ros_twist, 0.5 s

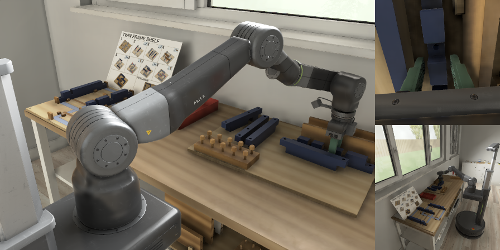R 745 -286 43, 0 1 -100, 100 1 0, 38. Base. Camera -288 -527 609, 69 58 -44, 64 -77 0

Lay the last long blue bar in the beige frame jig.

twist: {linear: {x: 0.002, y: 0.000, z: 0.010}, angular: {x: 0.00, y: 0.00, z: 0.00}}
gripper: {position: 0.000}
cmd_vel: {linear: {x: 0.000, y: 0.000}, angular: {z: 0.000}}
